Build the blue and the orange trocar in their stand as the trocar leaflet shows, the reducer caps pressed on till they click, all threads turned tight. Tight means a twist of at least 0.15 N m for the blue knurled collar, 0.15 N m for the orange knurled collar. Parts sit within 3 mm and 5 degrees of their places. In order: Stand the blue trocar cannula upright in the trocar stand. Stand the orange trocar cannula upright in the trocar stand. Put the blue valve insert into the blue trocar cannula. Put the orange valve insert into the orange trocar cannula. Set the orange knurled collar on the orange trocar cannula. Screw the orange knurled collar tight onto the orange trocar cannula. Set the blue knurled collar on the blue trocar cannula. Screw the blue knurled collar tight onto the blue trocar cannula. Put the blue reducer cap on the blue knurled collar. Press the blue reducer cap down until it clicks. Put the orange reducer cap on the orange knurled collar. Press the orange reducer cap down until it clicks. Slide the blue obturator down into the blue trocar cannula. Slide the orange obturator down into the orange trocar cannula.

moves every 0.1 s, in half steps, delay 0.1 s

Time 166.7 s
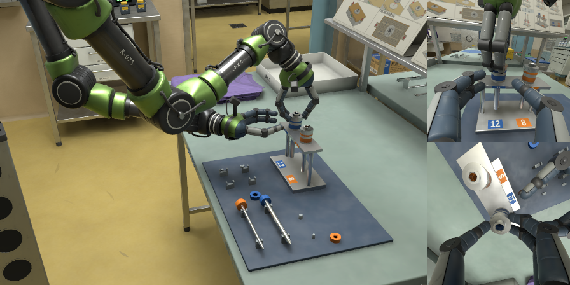C530 R552636525507600499401507514028t500478644i512524646m488523646e467605474 L537641523599501514514500401045t500531645i512470646m488469646e396616536

Rt500499500i500501500m500501500 L468500553500530498500
R498496500t500498500i500502500m500502500 L487504590500544498500
R498494500t500497500i500503500m500503500 L511506619500552498500
R500488500t500496500i500504500m500503500 L522508624500552500500
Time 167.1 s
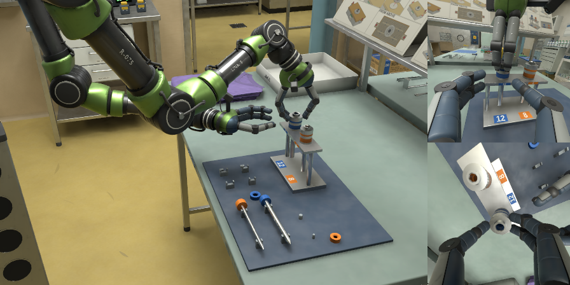C530 R552636525508600499401508514033t500476645i512526646m488526647e467605474 L532642532600500496496500400045t500531645i512470646m488470646e398615541

R500476500t500493500i500506500m500506499 L523504603500540500500
R497462497t500499500i500500501m500499499 L516500574500528500500
R486450487t500502500i500498500m500498500 L508498539
R472448472500500502500t500503500i500495500
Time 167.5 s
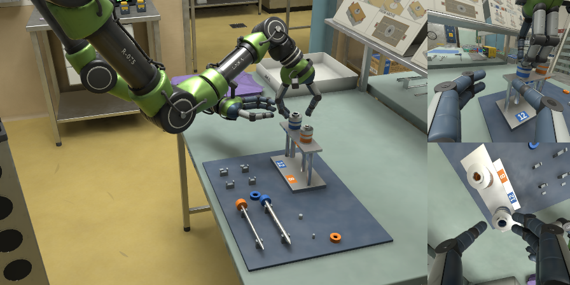C530 R553633526508600499401508514042t500471645i512531646m488529646e468604474 L536643547597500475475500403045t500531645i512470646m488470646e410610550

R452472446
R433504422501498504500t500500501m500499500
R418540403499498506500
R415560395
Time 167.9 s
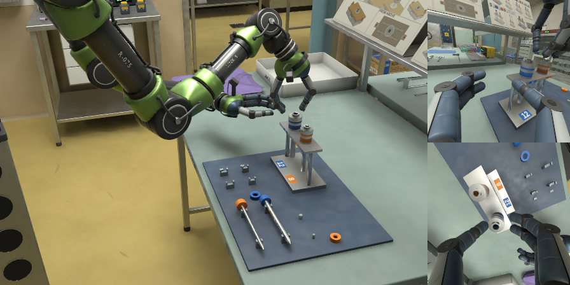C530 R546628518507600500401507514036t500474645i512526646m488527647e464608470 L536643550596500473473500404045t500531645i512470646m488470646e413609552

R415578397499498506500
R418588403499498506500
R422598410
R429604419501500506500
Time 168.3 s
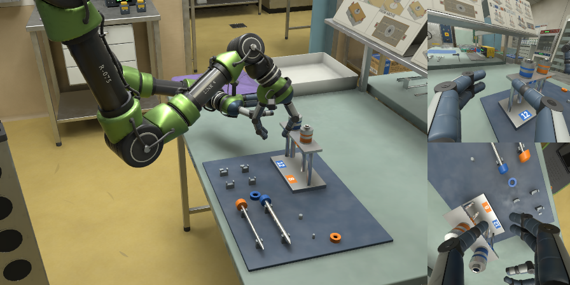C530 R532640501504600500401504513036t500473646i512526646m488526647e448616455 L536643549596500473473500404045t500531645i512470646m488470646e413609552

R443604436501500504500
R460594456501500504500
R480576476
R491556490
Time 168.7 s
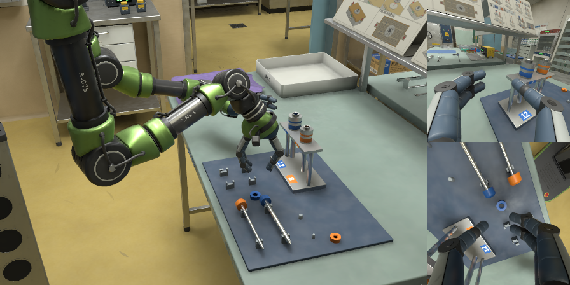C530 R522657489501600500401501513036t500473646i512526646m488526647e434618444 L536643549596500473473500404045t500531645i512470646m488470646e413609552

R497532497
R498514499
hold
hold
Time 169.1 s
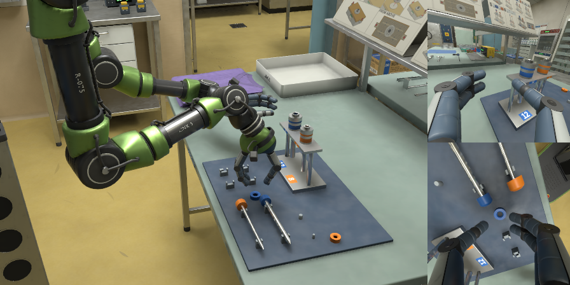C530 R522665488500600500401500513036t500473646i512526646m488526647e432618443 L536643550596500473473500404045t500531645i512470646m488470646e413609552

hold
hold
R498514500500498500500
R496528501
R496542501
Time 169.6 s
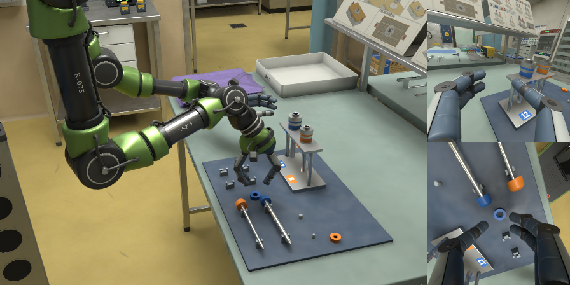C530 R521665488501600500401501512036t500473646i512526646m488526647e432618443 L536643549596500473473500404045t500531645i512470646m488470646e413609552

R496544501
R496542501
R498534500t500505500i500496500m500496500
R498524499t500506500i500495500m500495500
